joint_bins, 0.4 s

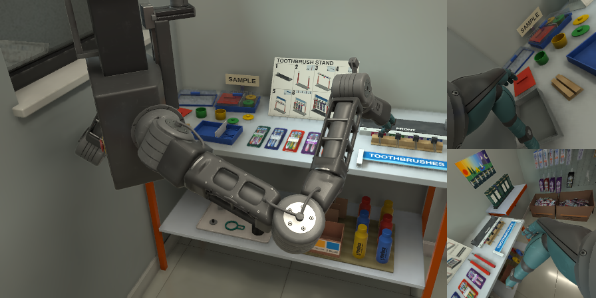R joints 56 51 -37 109 -117 75 -87, 606 -186 341, 18 74 -65, 86 -44 -27, 96, tips 15 -12 123, 21 106 124, 4 106 125, -13 107 122. L joints -34 8 66 128 30 -73 0, 176 655 79, -4 13 -99, -69 -72 -7, 96, tips 15 29 112, 21 -123 113, 4 -124 114, -12 -124 111. Torso joints 392. Base. Camera -86 -1053 871, 26 82 -51, 94 -33 -6

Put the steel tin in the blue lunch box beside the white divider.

128 128 128 128 128 128 128 255 128 128 128 128 128 128 128 128 128 128 128 128 129 122 129 123 122 130 134 255 128 128 128 128 128 128 128 128 128 128 128 128 128 128 128 128
